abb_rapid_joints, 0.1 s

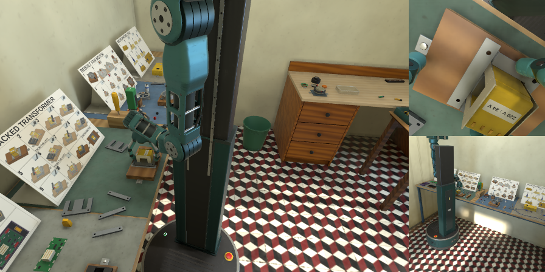R joints 114 -5 92 -37 -63 -118, -106 -260 849, -4 -1 -100, 97 24 -4, 105, tips 0 -70 152, 49 28 153, -49 28 153. Torso joints 835. Base. Camera 578 211 1573, -76 -23 -61, -32 95 4
MoveAbsJ [114.2,-5.2,92.1,-36.6,-62.8,-118.1], vmax, fine, tool0;
g_MoveTo 105.2;
Set_thumb [0.0,-69.9,151.9];
Set_index [49.0,28.3,152.6];
Set_middle [-48.6,28.1,152.7];
Set_torso [834.8];
Set_base [0.0,0.0,0.0];

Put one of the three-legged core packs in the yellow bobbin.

MoveAbsJ [114.4,-5.2,92.0,-36.5,-62.6,-118.3], vmax, fine, tool0;
g_MoveTo 103.4;
Set_thumb [0.0,-69.8,152.0];
Set_index [49.0,28.3,151.6];
Set_middle [-49.6,28.1,152.7];
